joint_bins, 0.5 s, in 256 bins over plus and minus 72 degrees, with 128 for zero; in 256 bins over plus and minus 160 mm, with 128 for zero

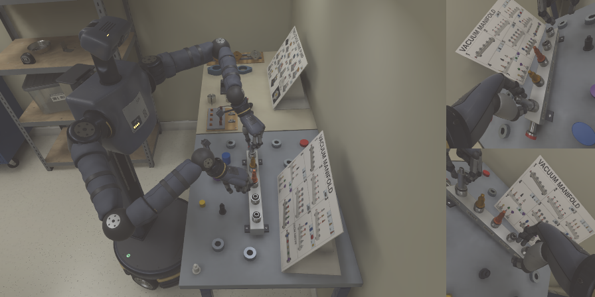R joints 67 41 -63 107 58 -72 30, 563 -111 148, 0 0 -100, 86 51 0, 32, tips 15 23 124, 24 70 125, 6 71 126, -10 41 65, -21 39 60. L joints 91 53 -100 115 60 -50 45, 536 152 120, 3 -2 -100, -88 48 -3, 12, tips 15 -31 124, 24 -58 126, 7 -59 126, -10 -43 56, -22 -42 51. Torso joints 713. Base. Camera 833 -791 1062, -30 65 -69, 93 35 -7

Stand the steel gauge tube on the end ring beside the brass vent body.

111 140 124 147 114 136 137 85 128 128 128 128 128 128 128 128 128 128 128 128 128 128 128 130 128 129 128 131 126 127 85 128 139 128 128 117 128 128 117 128 128 130 131 128 129 130 128 128 128 128
